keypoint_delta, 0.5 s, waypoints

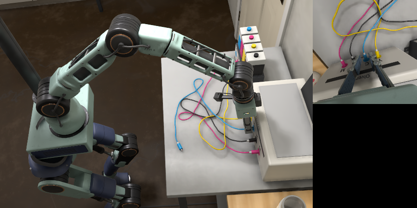R 204 1023 598, 17 99 0, 1 0 100, 30. Camera 1902, -10 82 57, 99 12 0

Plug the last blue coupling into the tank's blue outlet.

R384486499470499484522500468
